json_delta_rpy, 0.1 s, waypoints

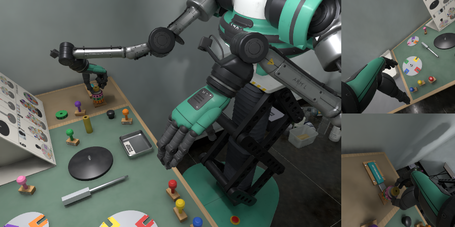R 508 -357 80, 0 1 -100, -86 -51 -1, 34, tips 15 22 124, 24 71 125, 6 71 125, -10 40 66, -22 39 60. L 448 288 268, 0 0 -100, -100 0 0, 96, tips 15 12 123, 21 -106 124, 4 -106 125, -12 -107 122, -28 -104 102. Base. Camera 648 613 640, -35 -71 -60, -89 46 -2

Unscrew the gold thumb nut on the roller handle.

{"right": {"position": {"x": 1.3, "y": -2.1, "z": -0.2}, "rotation": {"roll": 0.1, "pitch": -0.3, "yaw": 0.0}, "thumb": {"thumb_x": -0.3, "thumb_y": 0.3, "thumb_z": 0.0}, "index": {"index_x": 0.1, "index_y": 0.2, "index_z": 0.0}, "middle": {"middle_x": 0.0, "middle_y": 0.1, "middle_z": 0.0}, "ring": {"ring_x": -0.1, "ring_y": 0.7, "ring_z": -0.3}, "little": {"little_x": 1.0, "little_y": -0.3, "little_z": -0.3}}, "left": {"position": {"x": 0.0, "y": 0.1, "z": 0.1}, "rotation": {"roll": 0.0, "pitch": -0.1, "yaw": 0.0}}, "base": {"forward": 0.3, "left": -0.1, "turn_left": 0.0}}
